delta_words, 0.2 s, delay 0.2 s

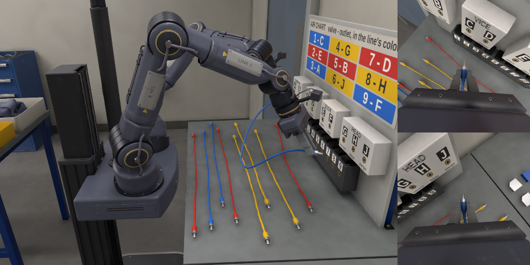R 303 420 816, 48 86 -16, -47 9 -88, 14. L 306 396 1210, 43 87 25, 50 0 -87, 14. Base. Camera 639, -1 40 92, 100 3 0

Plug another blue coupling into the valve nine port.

R right 20 down 21 away 41 tipaway 4 ccw 17 tipright 1 close 13 L right 29 down 3 near 105 cw 17 close 14 B500500500
